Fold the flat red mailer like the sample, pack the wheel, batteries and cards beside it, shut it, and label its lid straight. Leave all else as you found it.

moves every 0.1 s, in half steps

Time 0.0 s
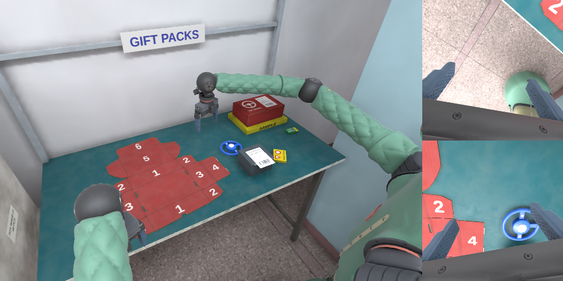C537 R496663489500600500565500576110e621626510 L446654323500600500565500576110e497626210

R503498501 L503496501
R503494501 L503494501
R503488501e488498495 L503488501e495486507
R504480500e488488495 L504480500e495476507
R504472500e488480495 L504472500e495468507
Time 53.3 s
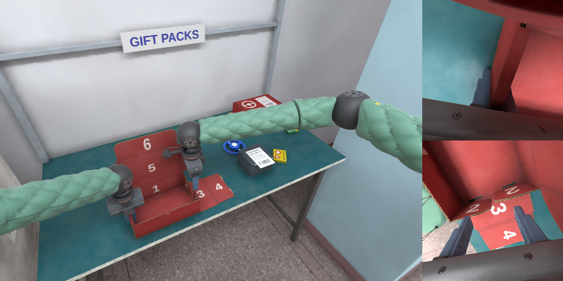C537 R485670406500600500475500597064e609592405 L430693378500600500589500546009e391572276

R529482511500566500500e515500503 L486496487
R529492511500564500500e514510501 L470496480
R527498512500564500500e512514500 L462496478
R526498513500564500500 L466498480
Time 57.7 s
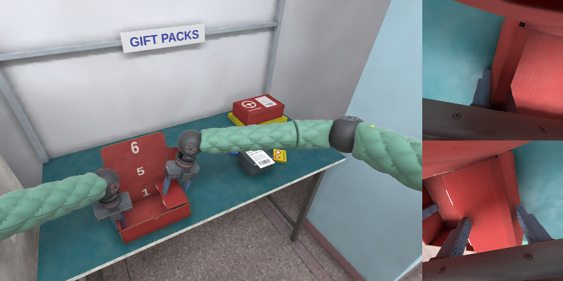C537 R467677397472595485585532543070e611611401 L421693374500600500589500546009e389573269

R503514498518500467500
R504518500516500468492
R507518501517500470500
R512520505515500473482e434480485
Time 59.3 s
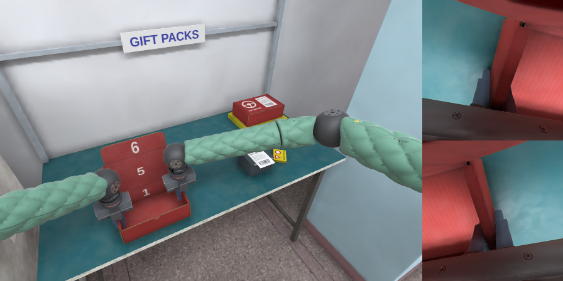C537 R473689401501600500589499546009e596605399 L421693374500600500589500546009e389573269

hold
R503496498
R503504498e484508493
R503514498e486510492
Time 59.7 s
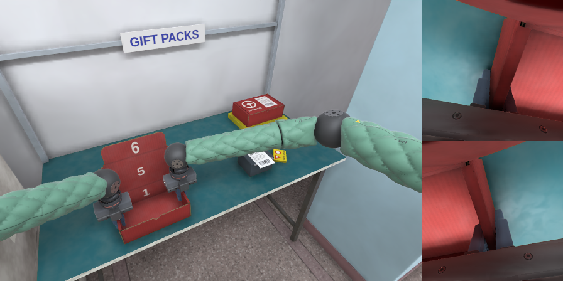C537 R473689400500600500589500546009e597605399 L421693374500600500589500546009e389573269

R504524500
R504528500
R504522500500502500500
R504514500
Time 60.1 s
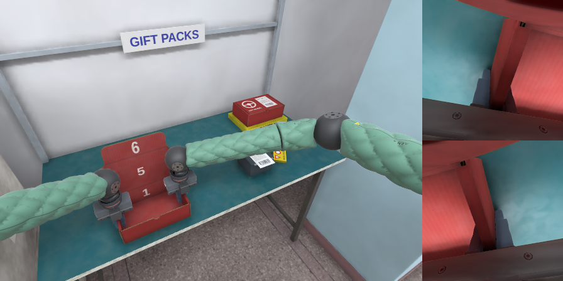C537 R473692400500600500589500546010e597607399 L421693374500600500589500546009e389573269

hold
hold
R504502500
R504498500500502500521 L502496499500500500521
hold
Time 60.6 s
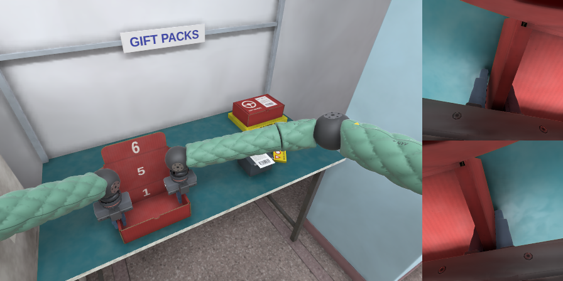C537 R474693401500600500589500545016e597607399 L421693374500600500589500546026e389573269

R503496498500500500500
hold
R501490497 L502490496
R502466499 L502464496
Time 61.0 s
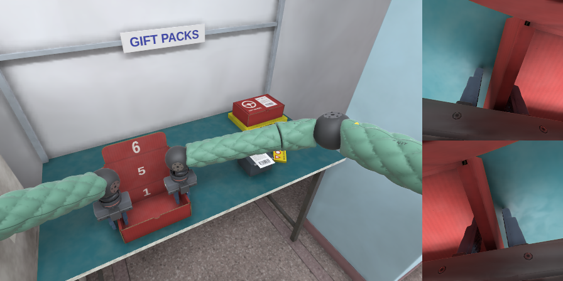C537 R474691401500600500589500545030e597607399 L421692374500600500589500546030e389573268

R502434499e493472504 L502434499e502480499
R507402501500502500500e499454510 L501406502500502500500e500468491
R516386507500504500500e507450512 L501386502500506500500e499468482
R533388522500510500500e525452516 L497380502504514500500e497472474
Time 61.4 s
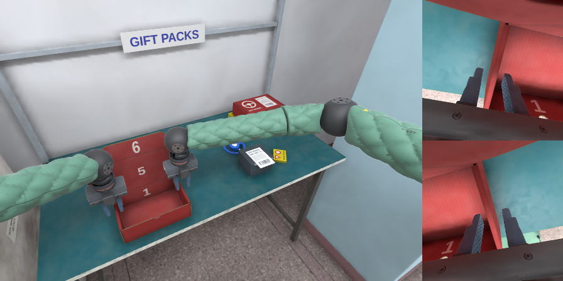C537 R476670402500600500590500543030e601596402 L420671374500600501590499543030e388566262

R550402540500518500526e539460517 L490382506508526498500e497474474
R567432565500522500500e553472516 L484384512511538496500e498478471
R574462582498520501500e555486512 L479392516513548495500e499486473
R575488596499516498500 L477410516515554494500e498494480
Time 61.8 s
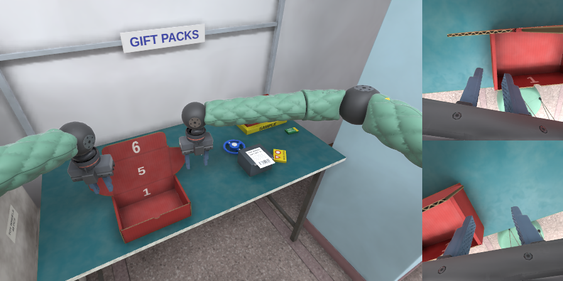C537 R490658417500600500596500529056e615588406 L416647377506599509599493512030e386560253

R569502601500514500500 L475426517517556493500e498498485
R562510601500510500500 L474452515518554495500e499508494
R564512604500510500500 L476468514518556495500e499510498
R563512602500510500500 L476480514518556495500e499510507
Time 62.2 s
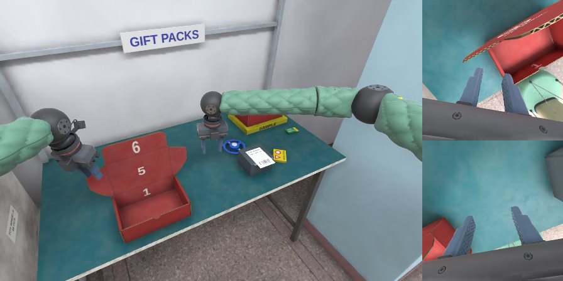C537 R504661440500600499598500521056e625588408 L410637381517597518594490469030e386561247

R563512602502510499500 L477486513518556495500e500514512
R562512601503508501500 L479490512518556495500e500516521
R562512601501508502500 L477494513518556495500e501512527
R563514600500512500500 L477498513518556495500
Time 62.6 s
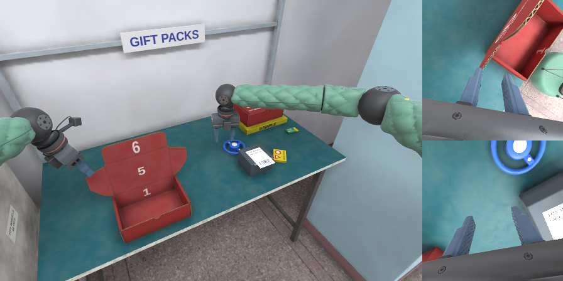C537 R518664463500600499599501514056e631589408 L405636384529593520572492431030e386563246

R566520600502516499500 L479500512518556495500
R561538592502520499500 L483502510515546494500
R553556578500524500500e467532491 L487502505511534496500
R541566552501520502500 L494498501506520499500
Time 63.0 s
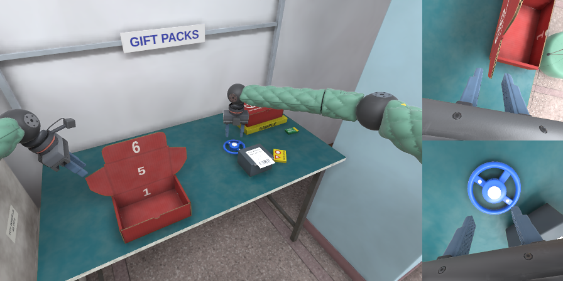C537 R530675482500600499600500498056e631594407 L400637386539590519547498412030e386566249

R525560527503512501500
R511534507502506499500
R504508500
hold
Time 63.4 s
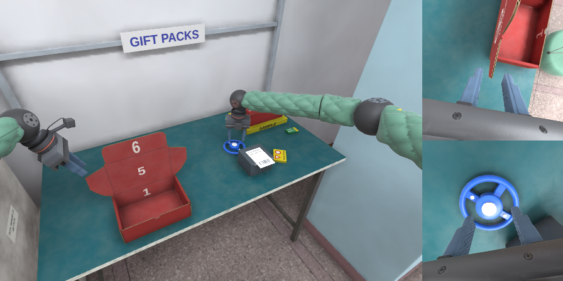C537 R532681485500600499600500494056e630598406 L401637386539590518546498411030e386566250

hold
hold
hold
R501496497
hold
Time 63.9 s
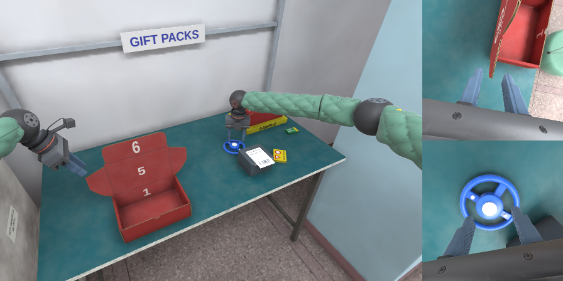C537 R532681485500600499600500494056e630598406 L401637386539590518546498411030e386567250

hold
hold
R499514498501502502500
R496530500503504501500 L503496498
R497540499 L503496498
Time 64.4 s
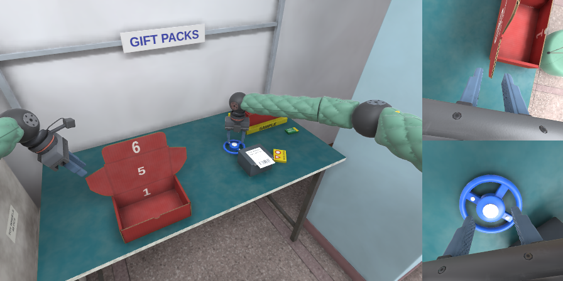C537 R531685485500600500600500493056e629601406 L401637386539590518546498411030e386567250

R499538498
R503534498
R503520498500500500497
R503510498
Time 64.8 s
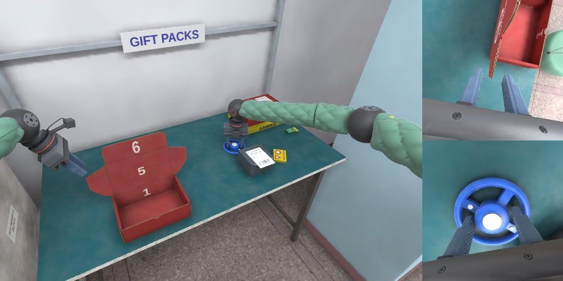C537 R531693485500600500600500493056e626605405 L401637386539590518546498411030e386566250

hold
R502496499501500502497
hold
R503498498500500500497
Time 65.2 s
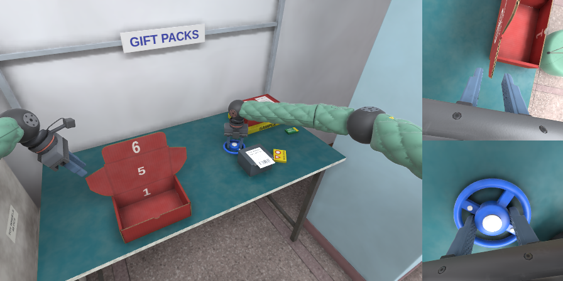C537 R531693485499600501600501493050e627605405 L401637386539590518546498411030e386566250

R502498496
R502498496500500500497
hold
hold
R502492499e466500496
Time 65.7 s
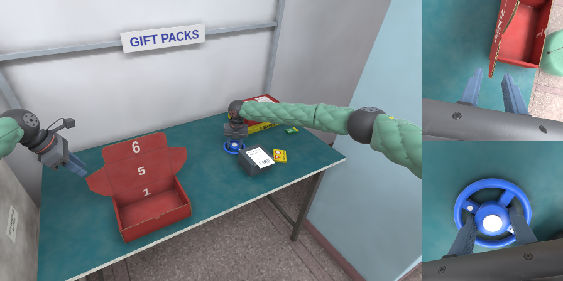C537 R531693485500600501600500493048e626605405 L401637386539590518546498411030e386566250

R502466499
R500430496
R495402482
R487388468500498500500e496454509
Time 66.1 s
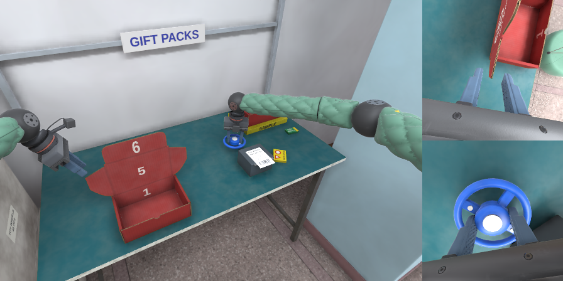C537 R530681483500600501600500493048e630599406 L401637386539590518546498411030e386566250

R473394444500496500500e493454508
R462416420498496501500e491468505
R455446401498496501500e488484502
R453472393500496500500
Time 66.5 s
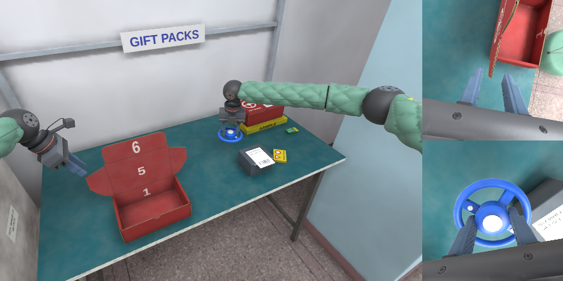C537 R522663467499600501600501496048e634589408 L401637386539590518546498411030e386566250

R454492386
R455500383
R453504380497498499500e466514496
R456504385e461510497
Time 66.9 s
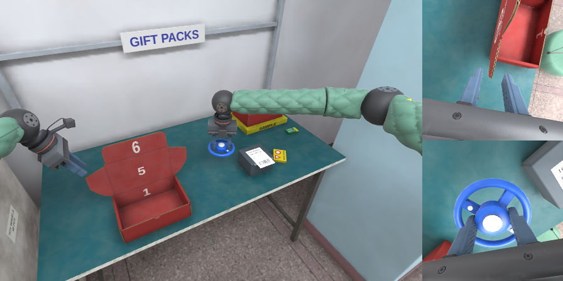C537 R511663442500600501600500497048e633590408 L401637386539590518546498411030e386566250

R455504383498498501500e459514496
R457506387e456516495
R456506385500498500500
R456504382
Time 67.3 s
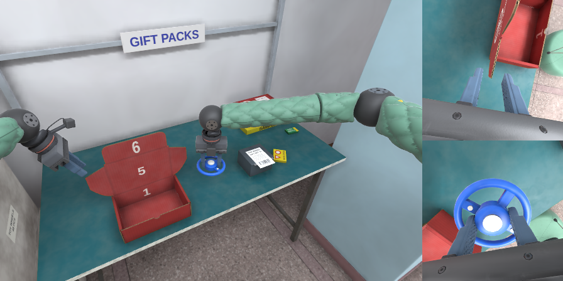C537 R500664417500600501600500498048e626591407 L401637386539590518546498411030e386566250

R456504385
R453504384498498501500e431518488
R450502391e428516486
R440500394500498500500e416518481
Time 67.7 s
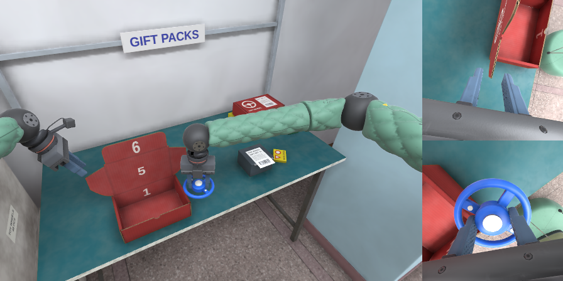C537 R489666392500600500600500499048e614594405 L401637386539590518546498411030e386566250

R421500421500498500500e398516475
R396496446e382512466
R382492479498498501500e375510458
R384490502500496500500e379504453
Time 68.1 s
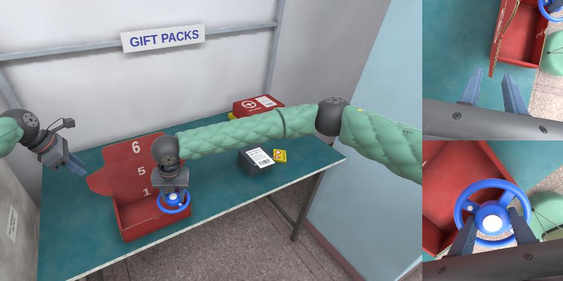C537 R466666380500600500600500501048e591595399 L400637386539590518546498411030e386566250

R384494510501496502500e380508446
R385502512e378510438
R409518510501498502500
R438528508
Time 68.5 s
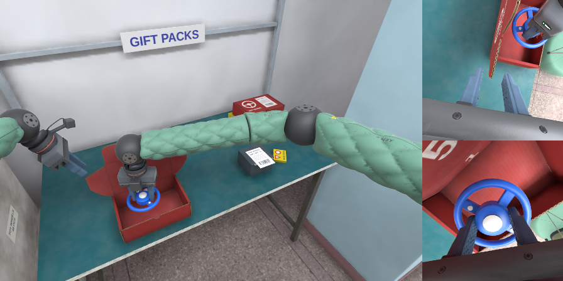C537 R442668382500600500600500503048e568596389 L400637386539590518546498411030e386566250

R472518507
R494504506
hold
hold
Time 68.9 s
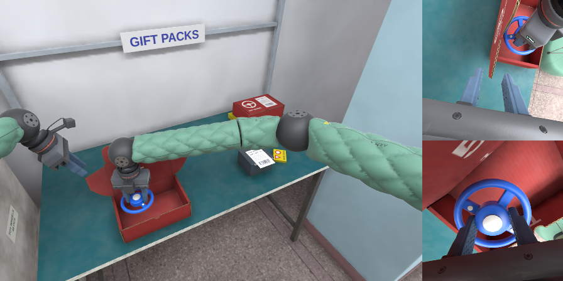C537 R437671383500600500600500503048e564598386 L401637386539590518546498411030e386566250

hold
hold
R502534499
R502572499
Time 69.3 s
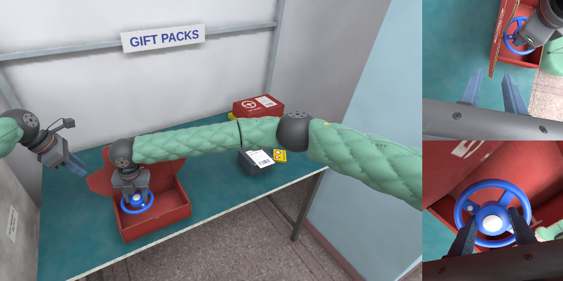C537 R437674383500600500600500503048e564600385 L400637386539590518546498411030e386566250

R502586499e475552468
R503578501e473544469
R503554498
R503528498500500500507
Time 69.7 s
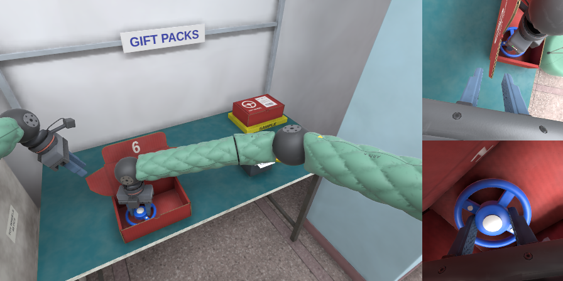C537 R437691384500600500600500503048e562608382 L400637386539590518546498411030e386566250

R503508498
hold
hold
hold
hold
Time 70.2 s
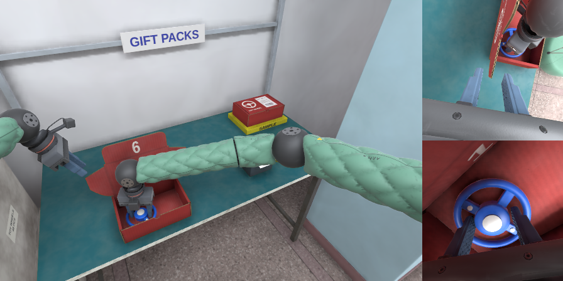C537 R437693384500600500600500503055e562609382 L401637386539590518546498411030e386566250

hold
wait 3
R504462500
R504428500
R510398501e500454512
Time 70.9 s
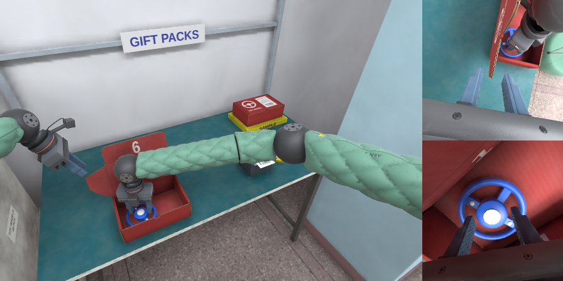C537 R438685384500600500600500503055e563606383 L400637386539590518546498411030e386566250

R524388505501498502500e510446522
R556406521503494501500e543456535
R590436534504492500500e570470546
R610470544504492500500e587484547
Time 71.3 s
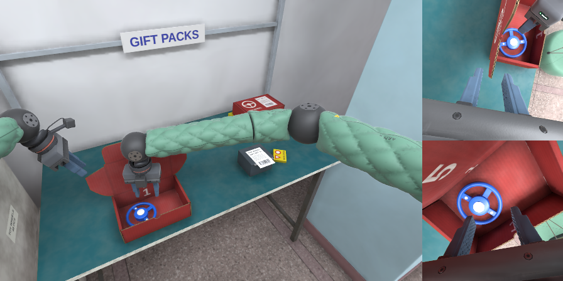C537 R449666388499600503600501507055e576594393 L401637386539590518546498411030e386566250

R616492547505490502500e596496544
R617504549504490500500e597504537
R616504551504490500521e601502532
R610504557503492501500e593504526
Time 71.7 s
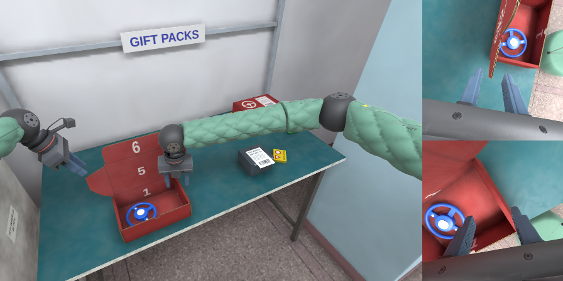C537 R474666399498600507599501515055e601592403 L401637386539590518546498411030e386566250

R606502566502494499500e590500520
R602502575502496499500e582500515
R599500582502496499500e580498512
R595500582e577504507
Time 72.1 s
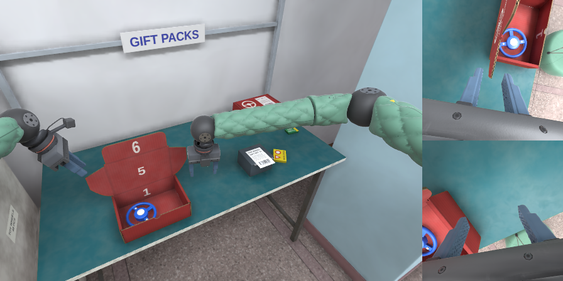C537 R497667415498600508598501519076e623590407 L401637386539590518546498411030e386566250

R594500585501498502500e572500505
R594500585503498501500
R592498581502498499500
R592498581502498499500
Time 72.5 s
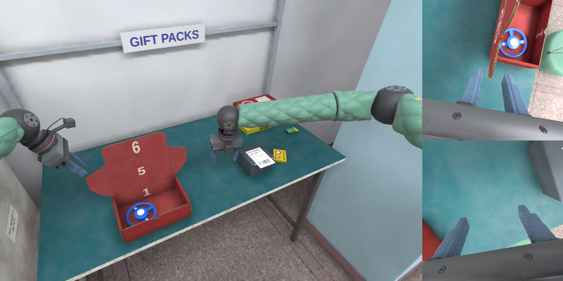C537 R517667433497600509598501520076e643589408 L401637386539590518546498411030e386566250

R594500585e555498496
R594500585501498502500e554500495
R594498585503498501500e547504494
R592500581502498499500e540504493
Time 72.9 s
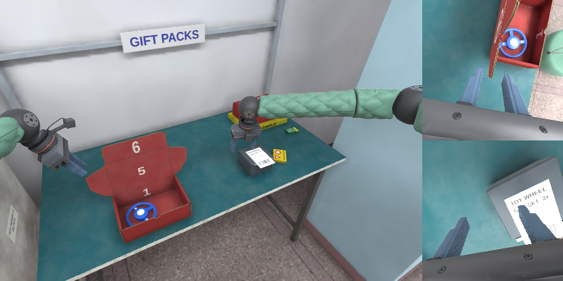C537 R537668452497599510598501522076e658588406 L401637386539590518546498411030e386566250

R594500585502498499500e537502493
R592500581503498501500e533506493
R596498584503498501500e528508493
R596500584e524506493
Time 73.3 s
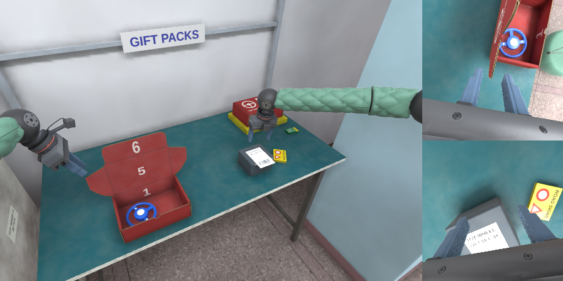C537 R558668470496599511597501523076e670587403 L401637386539590518546498411030e386566250

R596500584503496501500e518508495
R593502583e511510496
R596500584503496501500e504508500
R592502581503494501500e501514497
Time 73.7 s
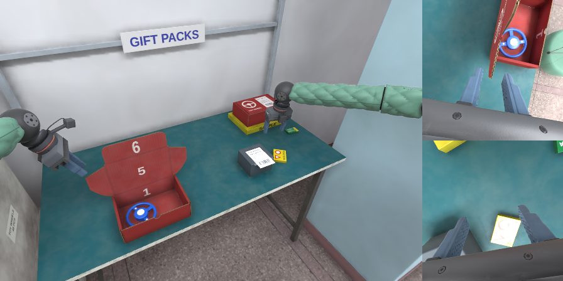C537 R579669489496599512596501526076e677587401 L401637386539590518546498411030e386567250

R593498583504494500500e496514498
R595502582504494500500e490514499
R594506580504494500500e480516505
R592516581505494502500e470524508
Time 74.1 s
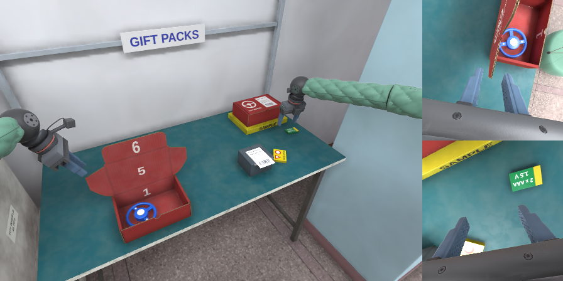C537 R600670507495599514595501531076e679589400 L401637386539590518546498411030e386566250

R583532573505494502500e458534510
R561548551
R536556528502498499500
R515536510
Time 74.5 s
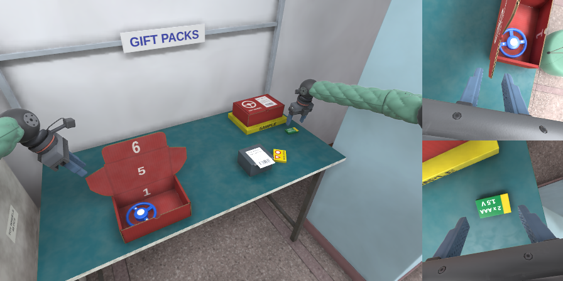C537 R613680519494599515594501534076e675595401 L401637386539590518546498411030e386566250

R503508501
R501496497503500501500
hold
hold
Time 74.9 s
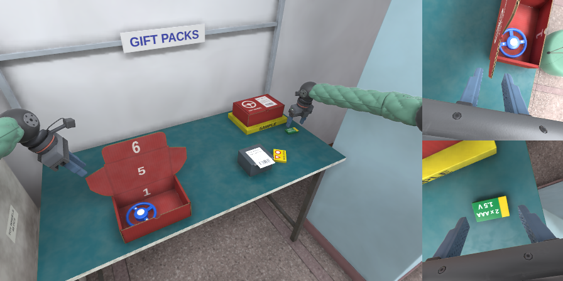C537 R614682520494598516594500534076e675596401 L401637386539590518546498411030e386566250

hold
hold
hold
R501498497
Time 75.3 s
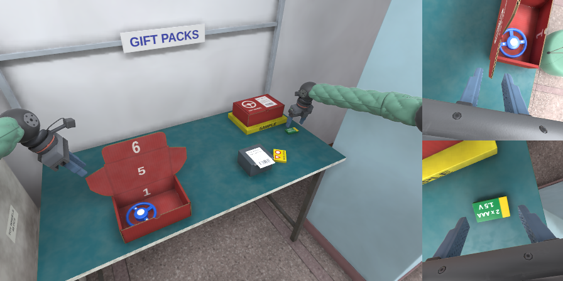C537 R613682520494598516594500534076e675596401 L401637386539590518546498411030e386566250

hold
hold
hold
R501512497
R498526497
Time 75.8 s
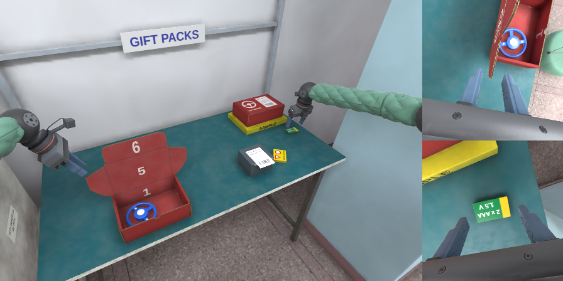C537 R613683520494598516594500534076e675596401 L401637386539590518546498411030e386566250

R498536497
R502538499
R503532498
R502520496500500500497
